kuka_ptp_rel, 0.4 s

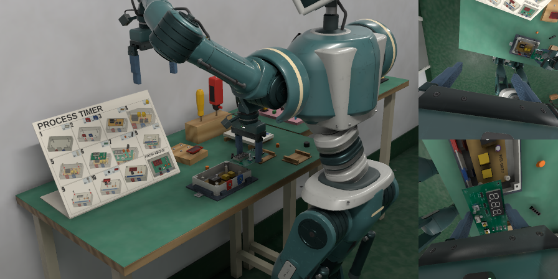R joints 74 22 -101 110 70 -80 2, 342 -31 72, 0 -1 -100, 100 0 0, 71. L joints 1 121 25 113 129 -98 33, 322 345 438, 0 0 -100, 0 -100 0, 110. Torso joints 449. Base. Camera -752 1198 818, 67 -64 -38, -71 -71 -4

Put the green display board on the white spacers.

R: PTP_REL {A1 -1.38, A2 -16.25, A3 2.40, A4 -17.15, A5 1.69, A6 -1.51, A7 -1.84}
R: GRIP(60.8)
L: PTP_REL {A1 -0.05, A2 0.10, A3 0.06, A4 0.01, A5 0.06, A6 0.04, A7 0.05}
